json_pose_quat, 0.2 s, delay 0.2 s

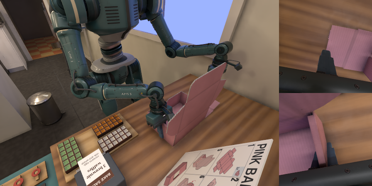R 487 -101 21, 28 -2 -96, -5 -100 1, 9. L 490 322 83, 7 -1 -100, -6 -100 1, 0. Base. Camera 694 -396 514, -62 51 -60, 65 76 -3
{"right": {"position": [0.487, -0.101, 0.021], "rotation": [0.008, 0.989, -0.022, 0.144], "gripper": 0.009}, "left": {"position": [0.490, 0.322, 0.083], "rotation": [0.004, 0.999, -0.028, 0.033], "gripper": 0.000}, "base": [0.000, 0.000, 0.000]}

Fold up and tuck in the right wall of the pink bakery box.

{"right": {"position": [0.485, -0.103, 0.011], "rotation": [0.019, 0.990, -0.024, 0.138], "gripper": 0.000}, "left": {"position": [0.497, 0.330, 0.042], "rotation": [0.002, 1.000, -0.028, -0.003]}}
